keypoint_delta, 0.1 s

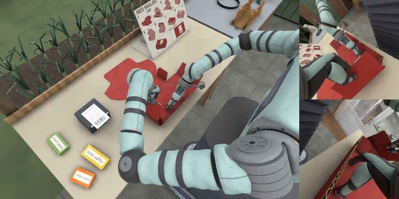R 152 816 505, -10 99 7, -66 -1 -75, 79, tips 13 -6 103, 18 86 105, 4 86 105. L 26 695 437, -15 98 -16, -65 -22 -73, 1, tips 13 -30 103, 18 -43 106, 4 -43 104. Base. Camera 829, 2 84 54, 100 -3 0

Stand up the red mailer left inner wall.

R499510500500499497506501504t502503501i500500500m501500501 L486501486506502505512502511t500501500i500498500m500498500 B500500500
